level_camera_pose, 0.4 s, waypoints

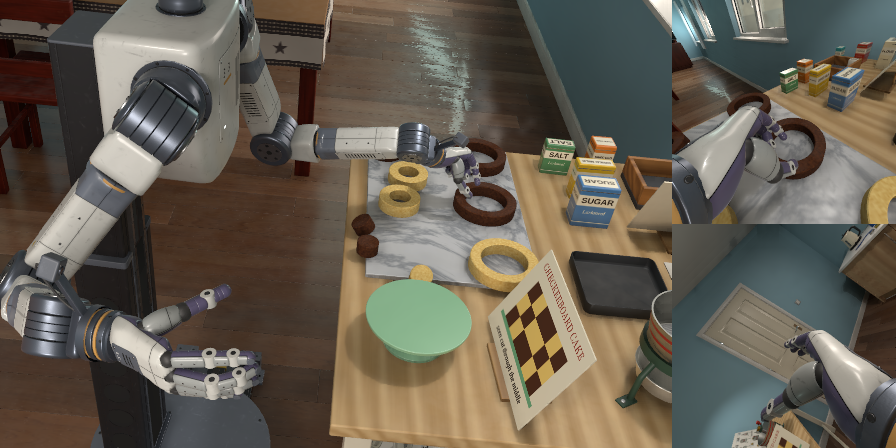R -68 599 599, 93 -17 33, 34 -2 -94, 96, tips 15 -12 123, 21 106 124, 4 106 125, -13 107 122, -28 104 102. L 396 940 1440, 53 83 -15, -47 15 -87, 21, tips 15 -22 124, 15 -72 125, 6 -43 74, -10 -40 66, -21 -39 60. Base. Camera 1874, 5 60 80, 100 -8 0
R483650400593483533534498406096t500500500i500500500m500500500r500500500l500500500 L599735610553583485453515413021t500500500i500500500m500500500r500500500l500500500 B500500500

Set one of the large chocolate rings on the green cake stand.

L599737611553583486453515413021i499500501m500500501
